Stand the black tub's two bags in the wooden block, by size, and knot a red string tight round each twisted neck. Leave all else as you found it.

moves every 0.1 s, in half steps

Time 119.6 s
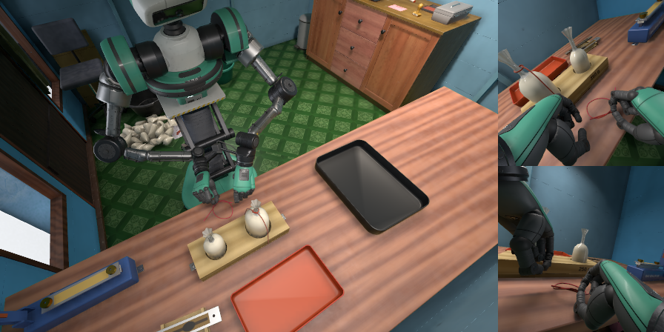C553 R457692352546567442483443420000t518539607i519550608m507545563r490543556l478542551e357654393 L476684356476597504494495600004t517467607i518439608m506457574r490460566l479461560e526642454

hold
hold
hold
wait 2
L497504495504504499500
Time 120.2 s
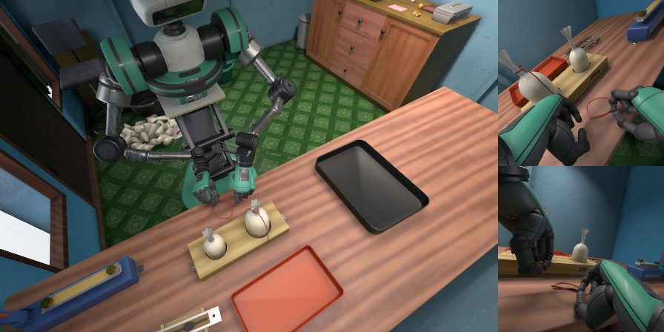C553 R457692352546567442483443420000t518539607i519550608m507545563r490543556l478542551e357654393 L476684356477597504495494600004t517467607i518439608m506457574r490460566l479461560e526642454

L490508488511506494500
L481514479522510489500
L475520476530514486500
L475522478528514488500
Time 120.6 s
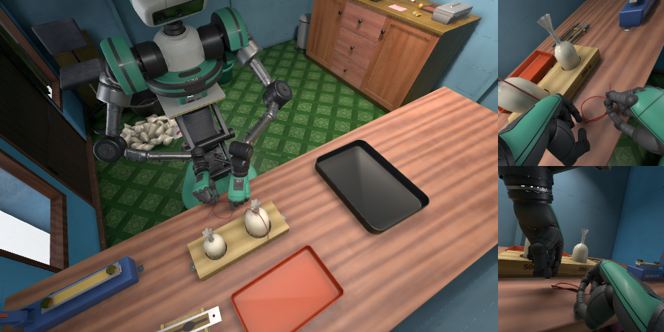C553 R457692351546567442483443420000t518539607i519550608m507545563r490543556l478542551e357654393 L472688352486596523502477597004t517467607i518439608m506457574r490460566l479461560e519639443

L480522485522510489500
L489520494513506494500
L494516501505502497500
L497512504
